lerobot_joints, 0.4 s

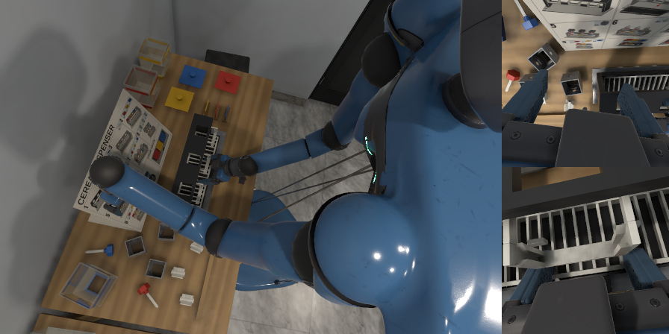R joints -36 -14 77 -38 -26 52, 401 -56 28, 68 16 -72, 23 -97 1, 90. L joints -1 18 93 0 -111 1, 538 204 254, 0 0 -100, 0 -100 0, 94. Torso joints 805. Base. Camera 249 336 1179, -1 -39 -92, -90 -40 18
{"right_j1.pos": -36.2, "right_j2.pos": -14.3, "right_j3.pos": 76.9, "right_j4.pos": -38.2, "right_j5.pos": -26.2, "right_j6.pos": 52.0, "right_grip.pos": 96, "left_j1.pos": -1.4, "left_j2.pos": 18.4, "left_j3.pos": 93.0, "left_j4.pos": 0.0, "left_j5.pos": -111.4, "left_j6.pos": 1.4, "left_grip.pos": 100, "t1.pos": 805.1, "forward.pos": 0.0, "left.pos": 0.0, "turn_left.pos": 0.0}

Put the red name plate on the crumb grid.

{"right_j1.pos": -36.7, "right_j2.pos": -15.1, "right_j3.pos": 77.9, "right_j4.pos": -38.5, "right_j5.pos": -26.6, "right_j6.pos": 52.5, "right_grip.pos": 100, "left_j1.pos": -0.9, "left_j2.pos": 17.8, "left_j3.pos": 93.3, "left_j4.pos": -0.1, "left_j5.pos": -110.6, "left_j6.pos": 1.3, "left_grip.pos": 100, "t1.pos": 805.1, "forward.pos": 0.0, "left.pos": 0.0, "turn_left.pos": 0.0}
